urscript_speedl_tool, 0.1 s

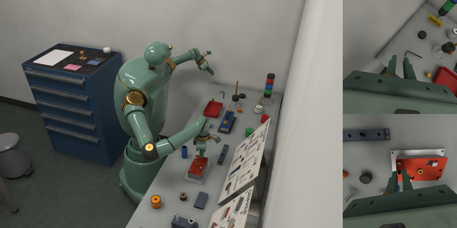R 122 1082 1105, 0 100 1, -20 1 -98, 13. L 265 1006 1889, 65 76 3, 6 -1 -100, 19. Base. Camera 1157, -2 59 81, 100 4 0

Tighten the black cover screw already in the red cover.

speedl(in_tool([0.004, 0.002, 0.005, 0.00, -0.01, -1.81]), a=5) # right
rq_move(224) # right
speedl(in_tool([0.000, 0.000, 0.000, 0.00, 0.00, 0.00]), a=5) # left
rq_move(212) # left
set_base([0.000, 0.000, 0.00])
